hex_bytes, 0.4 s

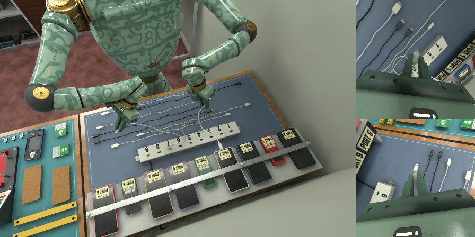R -265 728 343, -45 77 -46, -72 0 70, 11. L 113 706 447, 31 94 -13, 71 -32 -62, 15. Base. Camera 832, -1 88 47, 100 1 0

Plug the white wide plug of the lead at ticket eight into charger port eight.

9457B17AF9AC8095F0FFF51B7137467A75F54E6FFD800800800
